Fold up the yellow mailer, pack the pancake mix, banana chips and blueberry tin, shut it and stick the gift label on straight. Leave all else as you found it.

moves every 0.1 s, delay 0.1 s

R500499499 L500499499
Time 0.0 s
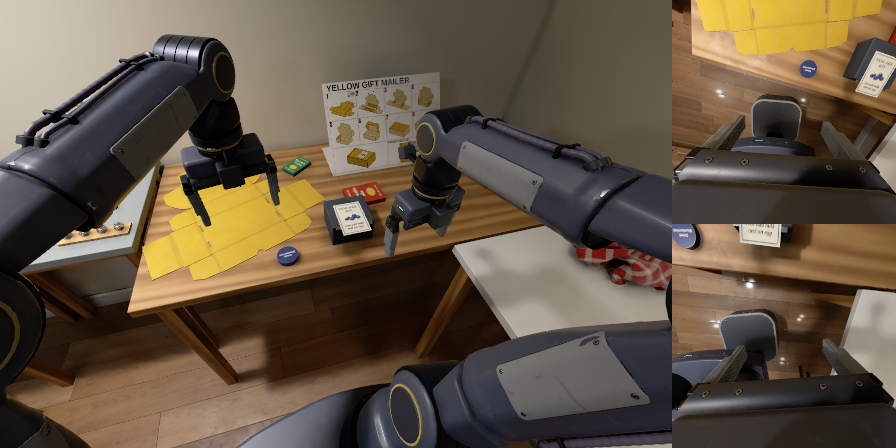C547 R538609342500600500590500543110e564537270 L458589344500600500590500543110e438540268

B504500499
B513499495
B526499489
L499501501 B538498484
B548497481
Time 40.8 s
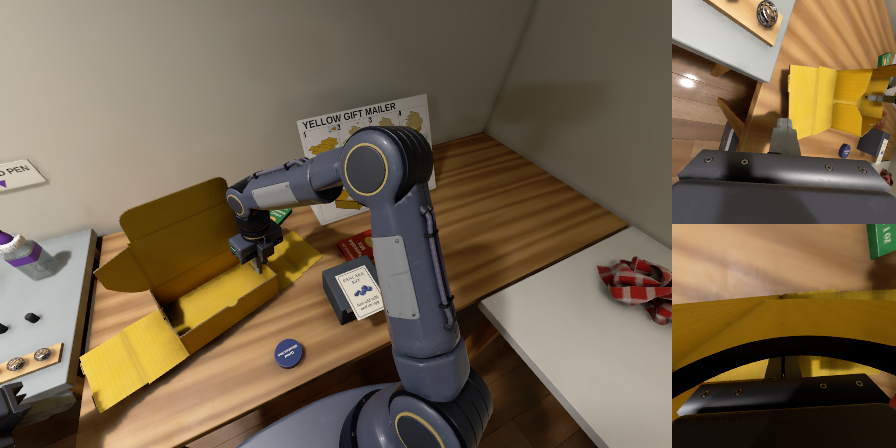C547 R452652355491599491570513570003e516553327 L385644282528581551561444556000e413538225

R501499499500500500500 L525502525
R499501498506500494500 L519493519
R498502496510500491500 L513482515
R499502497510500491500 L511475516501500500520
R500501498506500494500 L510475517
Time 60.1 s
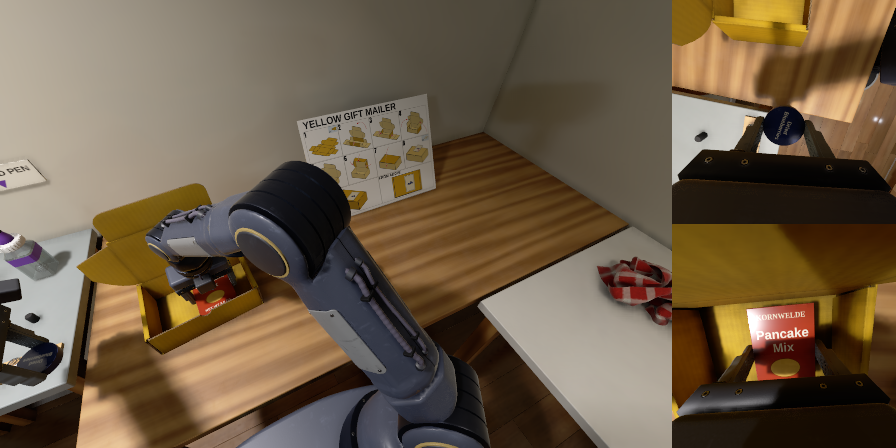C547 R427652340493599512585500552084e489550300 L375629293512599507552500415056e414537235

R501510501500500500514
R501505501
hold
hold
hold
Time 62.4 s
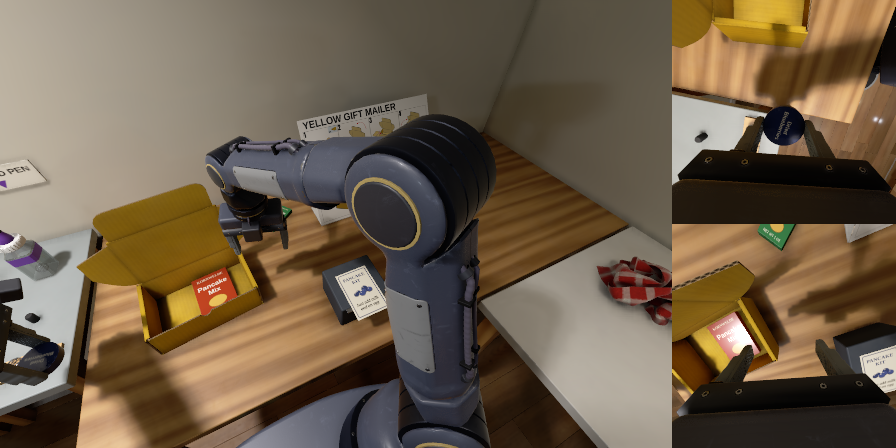C547 R462623351497600508599502513090e516537297 L375629293512599507552500415056e414537235

R521505546498518500500
R500512551498518499496
R488516553498518500500
R481518553498518500496
R481517552498518500500
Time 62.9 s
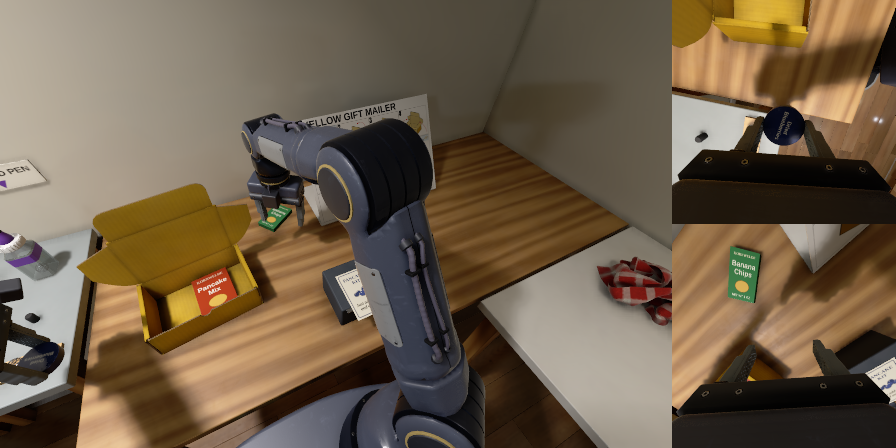C547 R466628377499600504598501479077e509544310 L375629293512599507552500415056e414537235

R482517549498517500496
R483515546499516501500
R488510531499511501500
R495504512
hold
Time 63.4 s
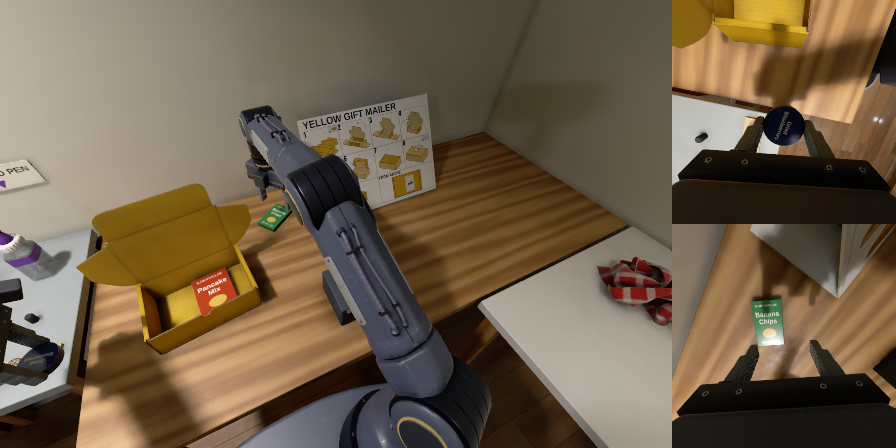C547 R458636399500600499588499453074e495568330 L375629293512599507552500415056e415537234

hold
R501500499501500500497
L501499500
R499502501
R496510507
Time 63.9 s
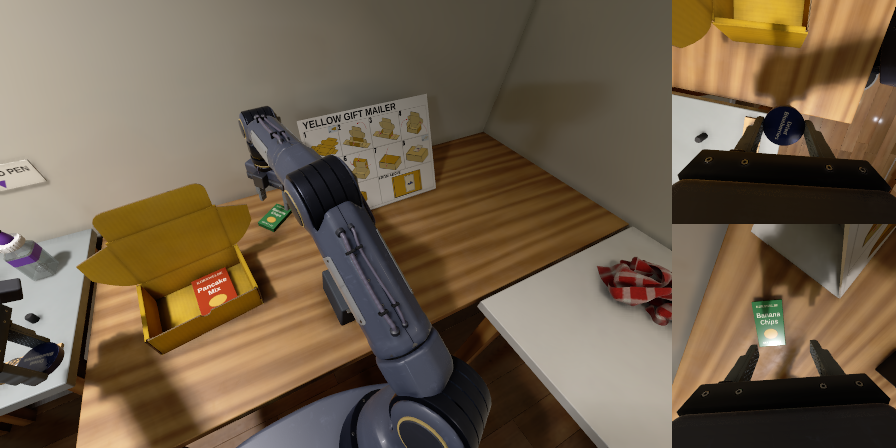C547 R457636399500600500588500453071e495568331 L375629293512599507552500415056e414537234

R492519512500501500500
R491523514
R493524512500501500496
R496530506
R499532501500500500496
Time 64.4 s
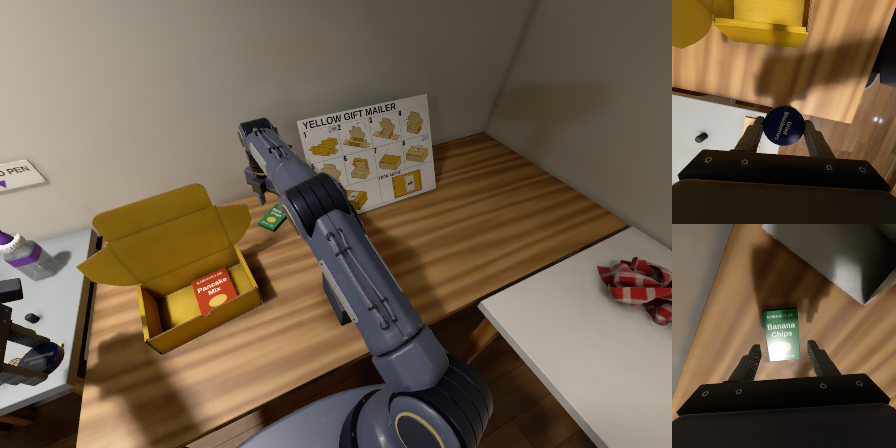C547 R453648406500600500588500452067e492581337 L375629293512599507552500415056e414537234

R501524499
R501515499501500501496
R501506499
R501500499500500500496
hold
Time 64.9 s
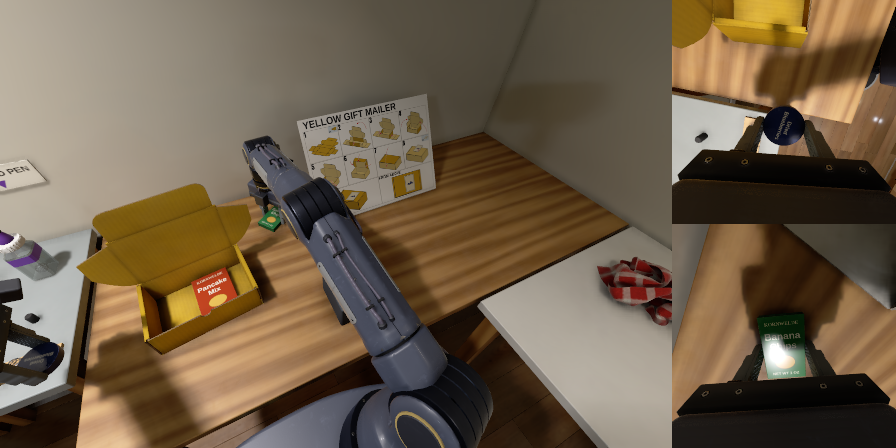C547 R453657406500600501588500452058e491584338 L375629293512599507552500415056e414537234

hold
R501499500500500500496
R501499500500500500496
R501499499500500500505
R501499499
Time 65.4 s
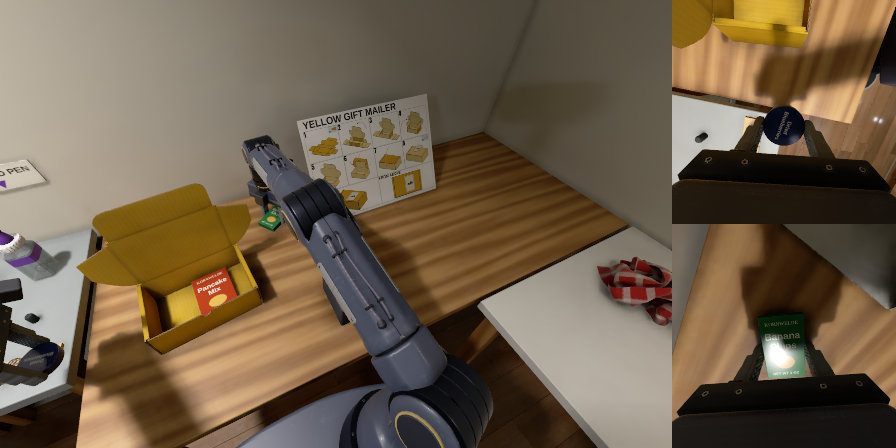C547 R453657406500600500588500452057e491585338 L375629293512599507552500415056e414537234

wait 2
R507474491498499503500
R512450481495497507500
R515442471490495515500
R516453464485492520500e539460493
R518468453485489519500
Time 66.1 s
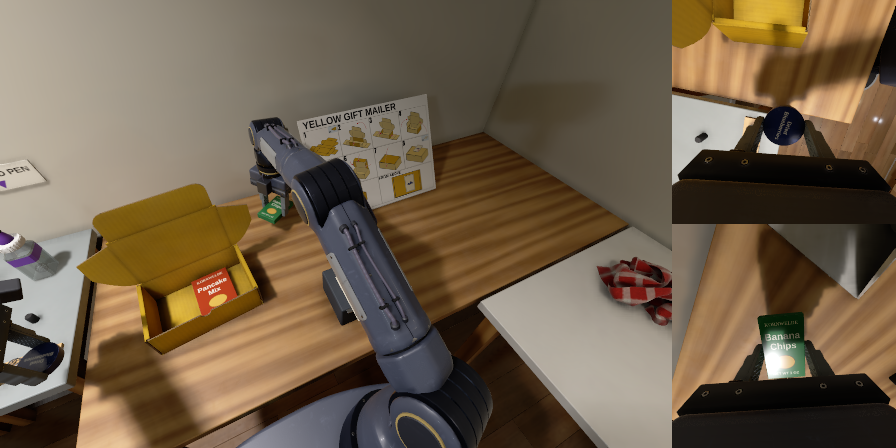C547 R457641399489599493589506456057e499570334 L375629293512599507552500415056e415537234

R518485443489486514500
R518493438498480506500
R518495436507474499500
R515496436512472495500
R508496439513472493500
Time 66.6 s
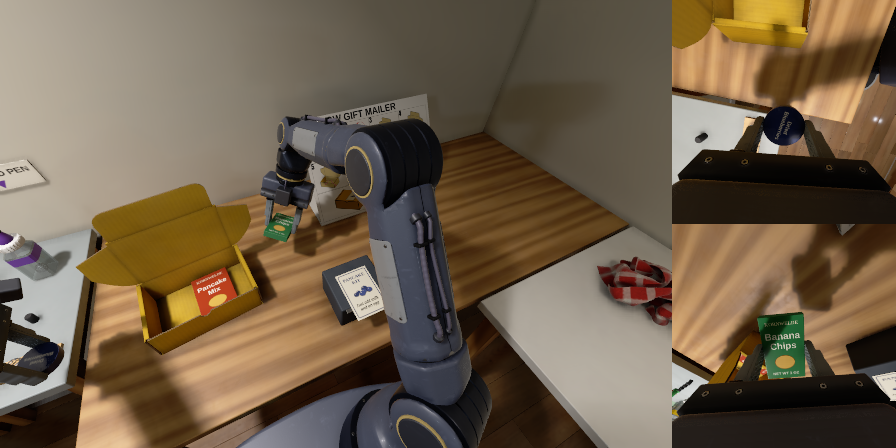C547 R466632369477594476597520485057e517548320 L375628293512599507552500415056e414537234

R485497451513473493500
R460498463513472494500
R444499473512472494500
R440500479511475495500
R440503481508484498500
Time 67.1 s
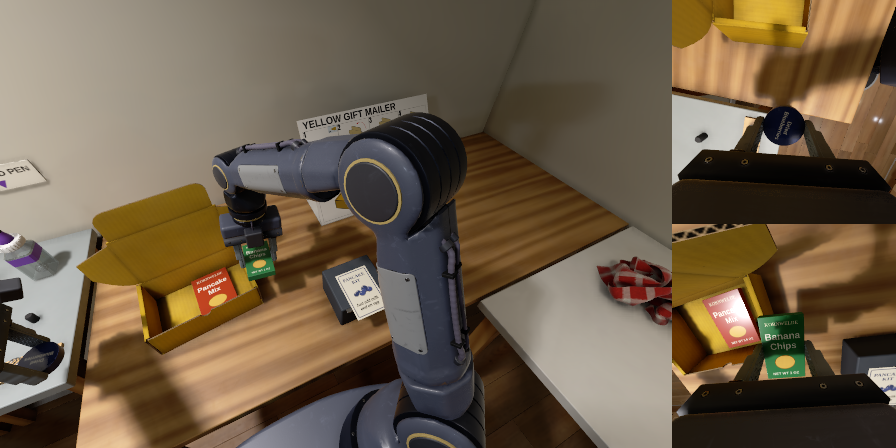C547 R453631345497600493592506539057e512541305 L375628293512599507552500415056e414537235

R444509483
R461529491500499501500
R480547500
R493541504
R498528503
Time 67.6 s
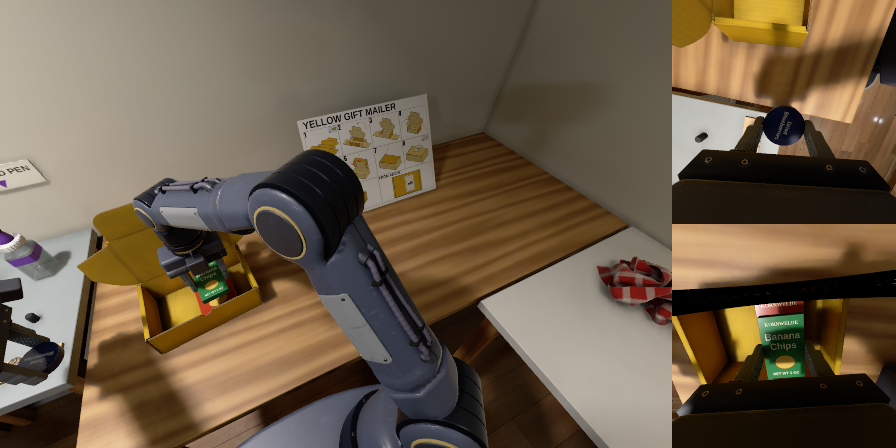C547 R429642339500600499585500553057e492551305 L375629293512599507552500415056e415537235

R500515502
R501510501501500500514
hold
R502501500500500500500
R502499500
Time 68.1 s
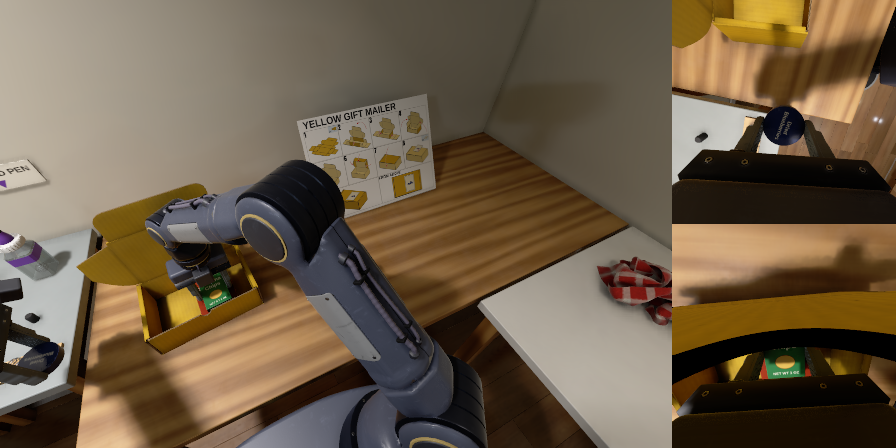C547 R427652340500600500585500553057e488555307 L375629293512599507552500415056e415537235

hold
hold
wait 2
R503475497500494501500
R506452495500487501500e519482491
R511446498501479502500
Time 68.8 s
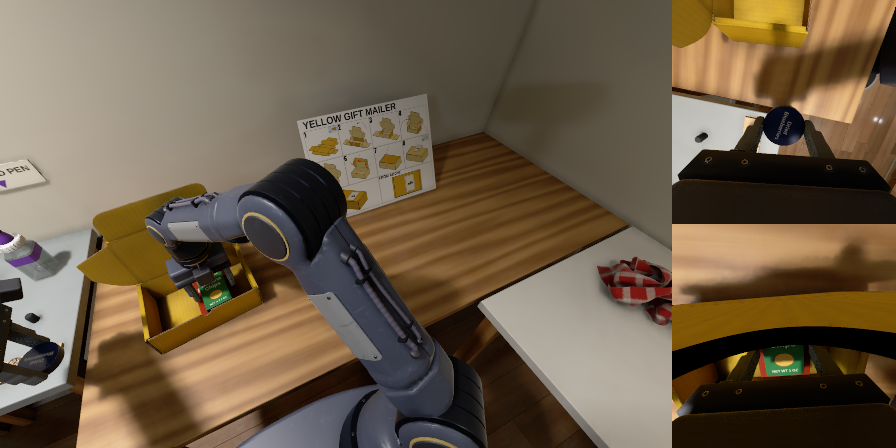C547 R428648340499600500583501556071e490553307 L375629293512599507552500415056e415537235

R517452503501472503500 L504499502
R527462510501469503500 L520500517e504499510
R535470516501468502500 L537501534
R539475520500468503500 L545501541
R540477521500468503500 L545501541
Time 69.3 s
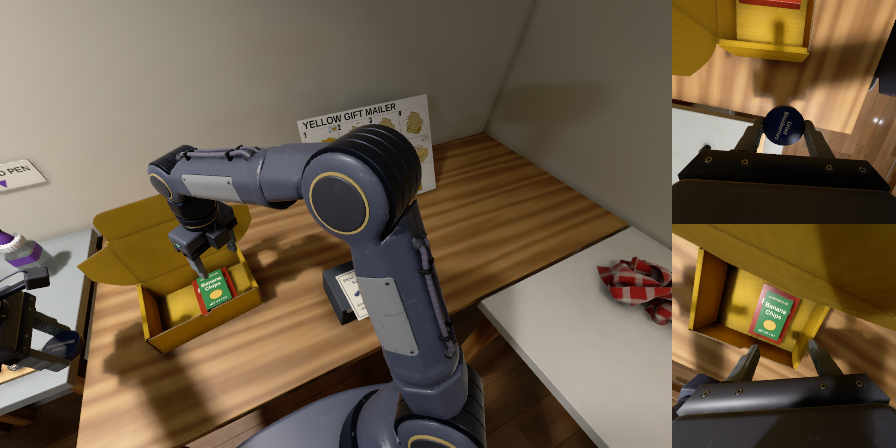C547 R439624343494600500546502589071e508543307 L383629301512599507552500415056e416536238

R540478520501468503500 L543501540
R541478521501467503500 L544503540
R541478522501467503500 L540514537
R540478521501468502500 L532527530
R539478521501468502500 L519542517e506510536
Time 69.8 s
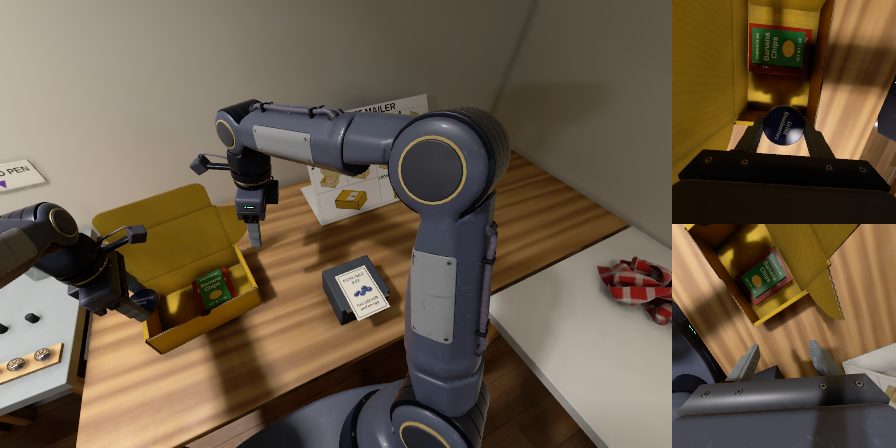C547 R460613355489599496486502599071e528540310 L406632323511599507552500415056e420538252

R537479519501469503500 L507551505
R523487511501481502500 L500542499
L499527498
R500499499500499500500 L499514498
L500509499500500500513
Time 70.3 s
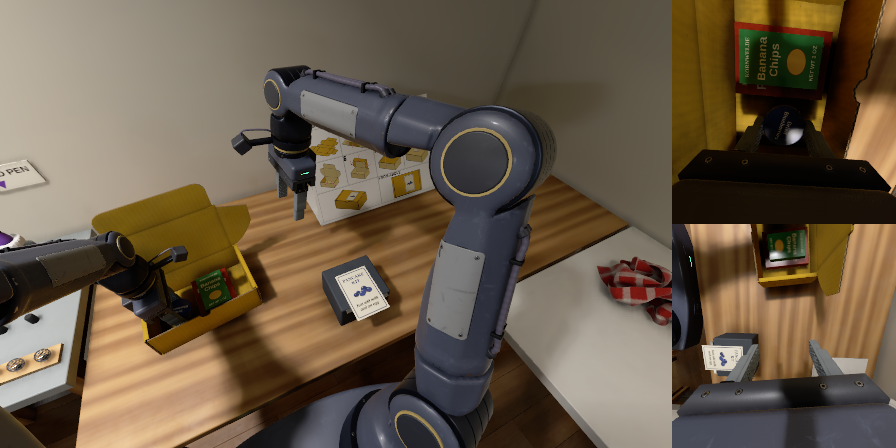C547 R475605363488599493448500585071e537540311 L411654327512599507552500415056e420543267

L501505499
hold
L500499499
hold
hold
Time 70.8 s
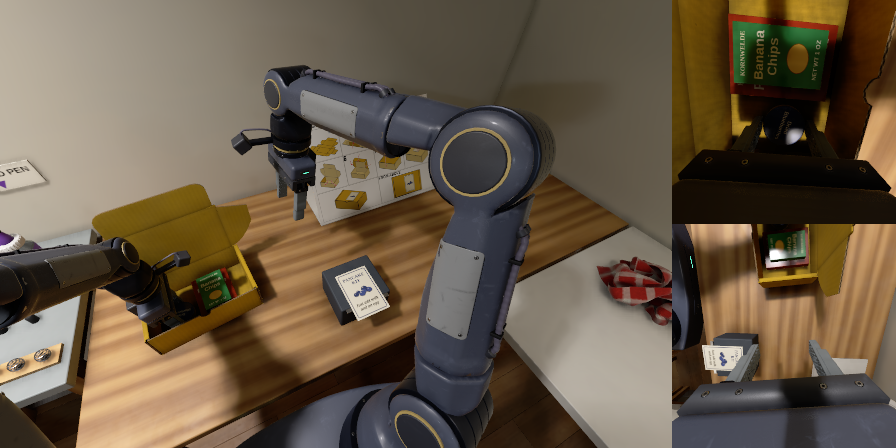C547 R475605363488599493448500585071e537540311 L411656327512599507552500415068e420544268

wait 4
R499500499 L500499499
hold
hold
L500500499
hold
R497498498 L500495499
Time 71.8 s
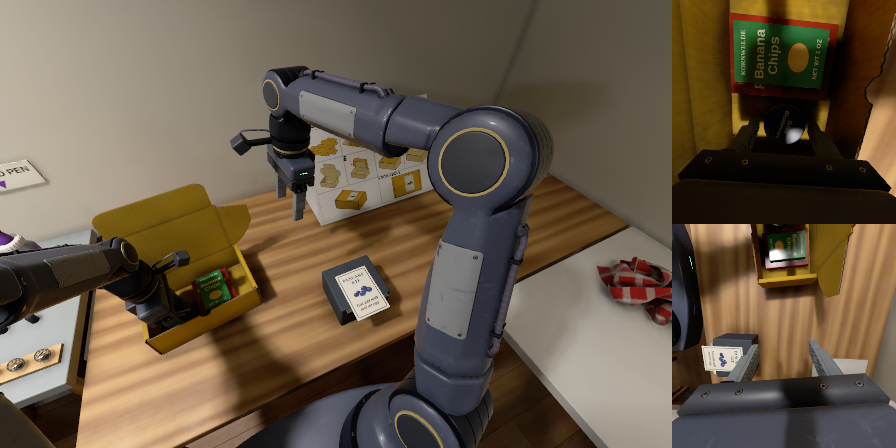C547 R474605363488599493448500585071e537540311 L411656327512599507552500415069e420544268

R482494498497500505500 L502473497
R467491499493500512500 L503449494
R466495509489500519500 L499439491499500502500
R472502521486499522500 L493440490498500503500
R476508533487500520500 L481445487497500504500
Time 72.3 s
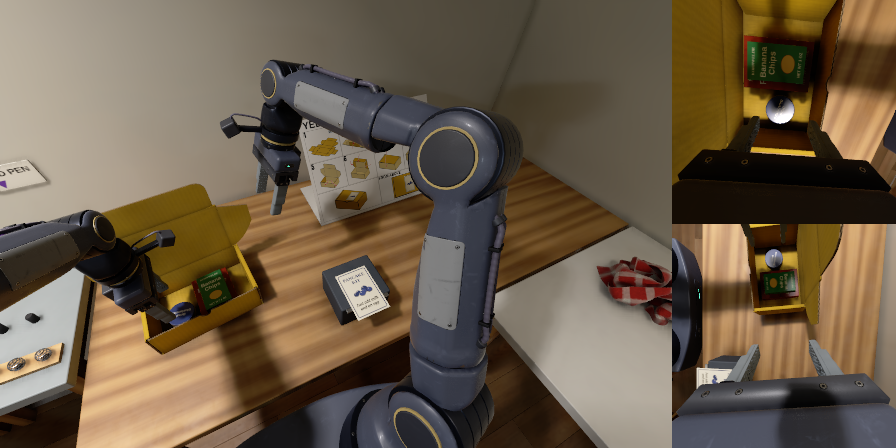C547 R462603366468593480448500585071e533543317 L410635324510599507552500415069e422538257

R479509534491500516500 L470451483497500504500
R487506521495500509500 L463453481497500504500
R496501507 L460455482497500504500
L459460492497499504500e499502505
L459466507497499504500e500505523
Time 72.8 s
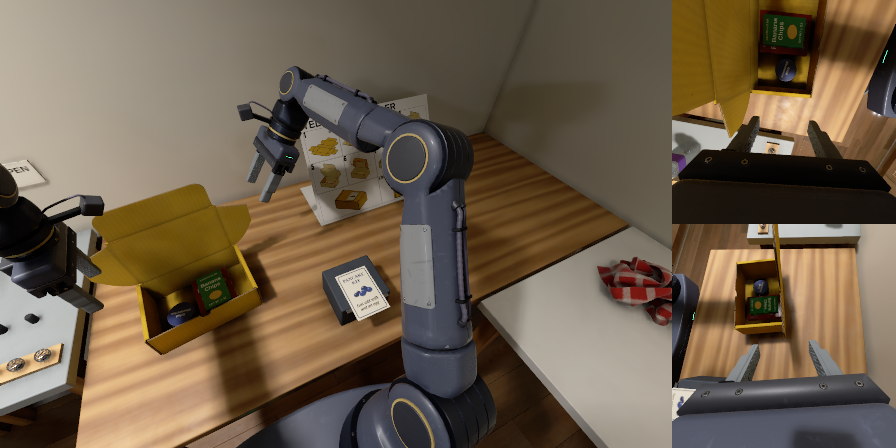C547 R454606377452582470447500585071e529554331 L392609316503600502553500415069e420536243

L469481531e497512545
L477494546e495519556
R501500499500500501500 L489501535
hold
L501500500
